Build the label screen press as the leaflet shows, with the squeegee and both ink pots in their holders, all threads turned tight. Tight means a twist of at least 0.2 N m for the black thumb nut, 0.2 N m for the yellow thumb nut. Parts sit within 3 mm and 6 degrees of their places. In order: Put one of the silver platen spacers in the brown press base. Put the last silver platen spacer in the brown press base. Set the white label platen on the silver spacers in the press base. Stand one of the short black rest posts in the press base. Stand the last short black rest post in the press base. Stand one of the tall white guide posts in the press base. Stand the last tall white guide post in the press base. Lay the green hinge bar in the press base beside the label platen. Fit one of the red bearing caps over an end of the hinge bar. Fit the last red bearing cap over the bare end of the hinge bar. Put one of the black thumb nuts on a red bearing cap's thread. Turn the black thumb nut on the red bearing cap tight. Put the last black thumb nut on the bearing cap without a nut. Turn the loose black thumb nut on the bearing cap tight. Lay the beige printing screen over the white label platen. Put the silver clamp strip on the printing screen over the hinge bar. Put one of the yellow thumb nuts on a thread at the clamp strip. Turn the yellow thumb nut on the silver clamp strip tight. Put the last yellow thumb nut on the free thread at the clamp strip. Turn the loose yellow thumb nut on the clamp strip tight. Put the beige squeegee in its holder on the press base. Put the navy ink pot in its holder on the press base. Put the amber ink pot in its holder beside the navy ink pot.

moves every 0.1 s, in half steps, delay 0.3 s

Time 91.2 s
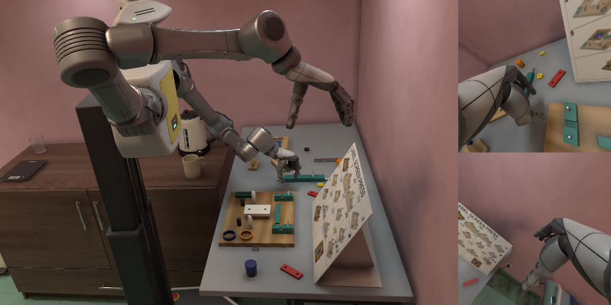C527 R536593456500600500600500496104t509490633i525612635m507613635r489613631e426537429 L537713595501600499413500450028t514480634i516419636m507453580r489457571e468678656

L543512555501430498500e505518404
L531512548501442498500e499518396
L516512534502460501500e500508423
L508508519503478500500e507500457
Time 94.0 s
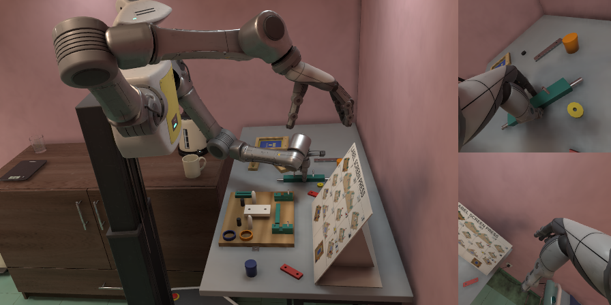C527 R536593456500600500600500496104t509490633i525612635m507613635r489613631e426537429 L555727616500600500485500401016t515472634i517426635m507453580r489457572e470683627

Lt502478494i503520494m500500496r500500497
L497496500t503472490i504527490r500500497
L497486500t503473491m500500497r500500497
L499472502t503472490m500500497r500500497
L499450502t503473490m500500497r500500497
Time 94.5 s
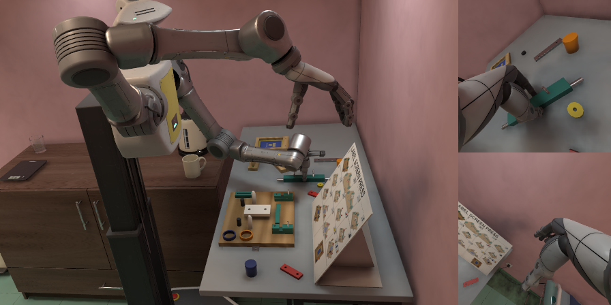C527 R536593456500600500600500496104t509490633i525612635m507613635r489613631e426537429 L555727616500600500485500401012t515470634i517429635m507453577r489456569e470683627

L497426500500504500500t503473490m500500497r500500497e510496488
L494414495500514500500t503473490m500500497r500499497e499502466
L490414490500526500500t502473490m500500497r500499497e489506460
L486424479502550501500t502473491m500500497r500499497e482508493
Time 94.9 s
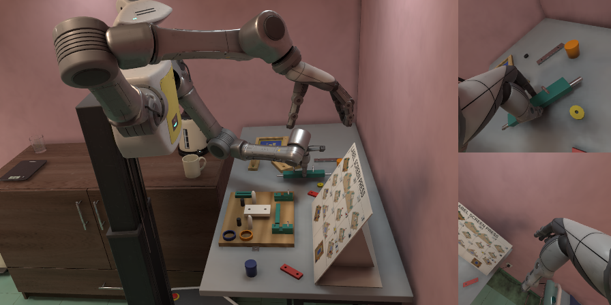C527 R537593456500600500600500496104t509490633i525612635m507613635r489613631e426537429 L555719616500600500485500401012t515469634i516429635m507453574r489456565e471683627

L481438469502568501500t502473491m500500497r500499498e479508532
L478458467500576500500t502473490m500499498e476510552
L478474470500578500500t502473490m500499498r500498499e472508560
L479486468500580500500t502473490m500499499e474504564
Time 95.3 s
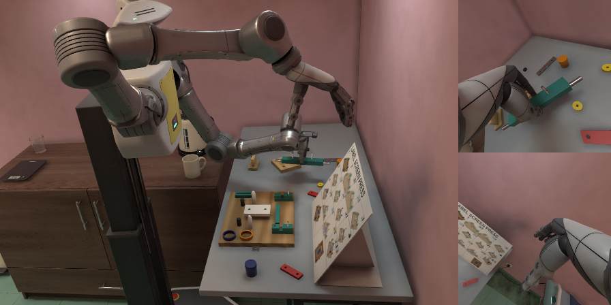C527 R536593456500600500600500496104t509490633i525612635m507613635r489613631e426537429 L553702612500600500457500410012t515469634i516429635m507453570r489455561e468684622

L479492465500580500500t502473490e476500568
L478496464497578500500t502473490e480496569
L478498464497578500500t502473490e486490568
L479500465497578500500t502473490e493482569
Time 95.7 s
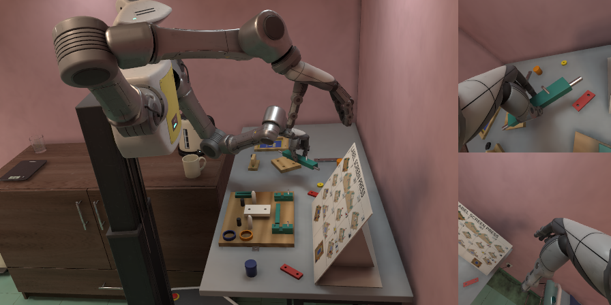C527 R536593456500600500600500496104t509490633i525612635m507613635r489613631e426537429 L548697605500600501414501450012t515469634i516429635m507452568r489453560e462686635

L479500465499578502500t502473490e502476571
L478498467499578502500t502473490i505527490e513470570
L478498467497580500500t502473490
L479498465496580502500t501473491
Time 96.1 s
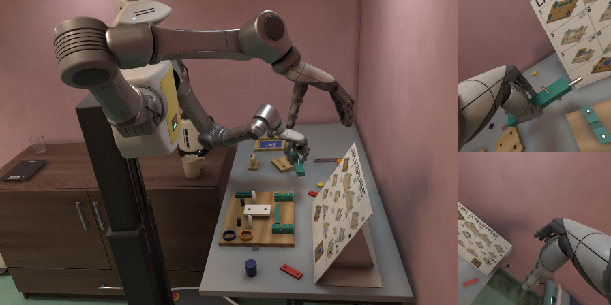C527 R536593456500600500600500496104t509490633i525612635m507613635r489613631e426537429 L544697597500600501400500506012t515469634i516429635m507452568r489453560e459684650

L479498465497578503500t502473491
L479496465497578503500t502473491
L479496465497578500500t502473491
L479496465497578500500t502473490
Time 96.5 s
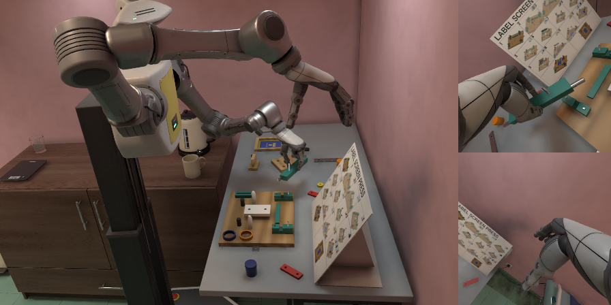C527 R536593456500600500600500496104t509490633i525612635m507613635r489613631e426537429 L540697589500600501421499562012t515469634i518429635m507452568r489453560e463677664

L479498468497578503500t502473490
L479496468499578504500t502473490e572450494
L479496465497578503500t502473490
L480496464499578502500t502473490
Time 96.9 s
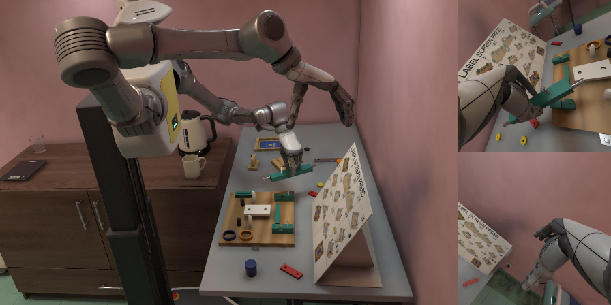C527 R536593456500600500600500496104t509490633i525612635m507613635r489613631e426537429 L535697580501600501470499595012t515469634i519429635m507452568r489453560e475666672

L480496464500578503500t502473490
L479496465500578503500t502473490
L479496465500578503500t503473491
L479494465500578503500t503473490
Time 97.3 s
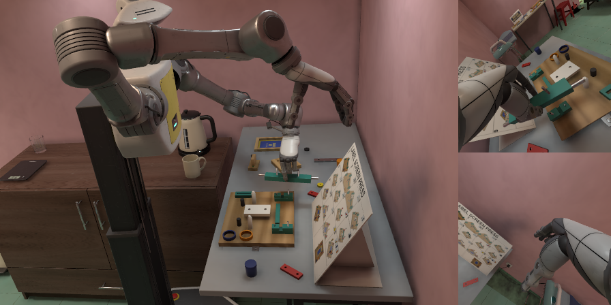C527 R537593456500600500600500496104t509490633i525612635m507613635r489613631e426537429 L531698573501600500529499596012t515469634i519429635m507452568r489453560e490656668

L479494465500578503500t503473490
L479498465502578501500t503473490
L479502465502578501500t503473490
L479512465500578500500t503473490
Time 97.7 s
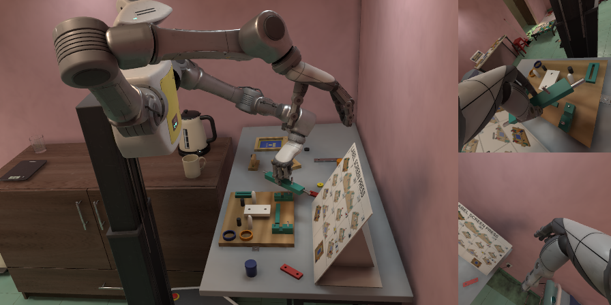C527 R537593456500600500600500496104t509490633i525612635m507613635r489613631e426537429 L527697565501600500578500563012t515469634i519429635m507452568r489453560e503649655

L478528467500574500500t503473490e531474410
L483550476502556501500t503473490e519484425
L491566485500536500500t504473490e501506442
L494556495500518500500t504473490i502526490
